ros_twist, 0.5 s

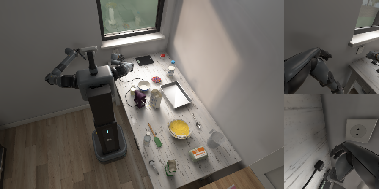R 684 -415 70, -11 -77 -63, 99 -2 -15, 57, tips 17 10 123, 27 83 125, 6 83 124, -13 40 67. L 662 40 257, -8 -59 -80, -99 15 -1, 96, tips 17 13 122, 29 -105 124, 6 -107 125, -18 -107 121. Base. Camera -1008 20 1552, 57 -25 -78, -33 -94 6

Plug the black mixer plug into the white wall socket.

right_twist: {linear: {x: -0.001, y: -0.038, z: -0.060}, angular: {x: 0.00, y: -0.01, z: -0.02}}
right_gripper: {position: 0.057}
right_thumb: {thumb_x: 0.000, thumb_y: 0.000, thumb_z: 0.000}
right_index: {index_x: 0.000, index_y: 0.000, index_z: 0.000}
right_middle: {middle_x: 0.000, middle_y: 0.000, middle_z: 0.000}
right_ring: {ring_x: 0.000, ring_y: 0.000, ring_z: 0.000}
left_twist: {linear: {x: 0.000, y: 0.000, z: 0.000}, angular: {x: 0.00, y: 0.00, z: 0.00}}
left_gripper: {position: 0.096}
left_thumb: {thumb_x: 0.000, thumb_y: 0.000, thumb_z: 0.000}
left_index: {index_x: 0.000, index_y: 0.000, index_z: 0.000}
left_middle: {middle_x: 0.000, middle_y: 0.000, middle_z: 0.000}
left_ring: {ring_x: 0.000, ring_y: 0.000, ring_z: 0.000}
cmd_vel: {linear: {x: 0.000, y: 0.000}, angular: {z: 0.000}}
